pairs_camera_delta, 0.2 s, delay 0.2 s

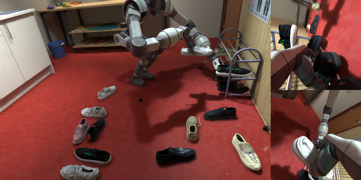R 535 -365 1739, 50 81 31, 34 -52 78, 68, tips 22 14 153, 30 103 155, 6 102 155. L 931 -174 1995, 72 65 23, 20 -52 83, 87, tips 21 -4 153, 30 -112 155, 6 -112 155. Base. Camera 1109, -11 -85 -51

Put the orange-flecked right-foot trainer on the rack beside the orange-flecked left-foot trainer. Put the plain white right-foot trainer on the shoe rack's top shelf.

R: position x=+96 y=+1 z=-22 rotation rx=-0.3 ry=+0.4 rz=-0.8 grip=-15 thumb thumb_x=+1 thumb_y=+25 thumb_z=-3 index index_x=+0 index_y=-16 index_z=-1 middle middle_x=-1 middle_y=-9 middle_z=-2 | L: position x=-57 y=-31 z=-6 rotation rx=-0.1 ry=+0.0 rz=+0.2 grip=+3 thumb thumb_x=+0 thumb_y=+2 thumb_z=+0 index index_x=+0 index_y=-2 index_z=+0 middle middle_x=+0 middle_y=-1 middle_z=+0 | base forward=+0 left=+0 turn_left=+0.0
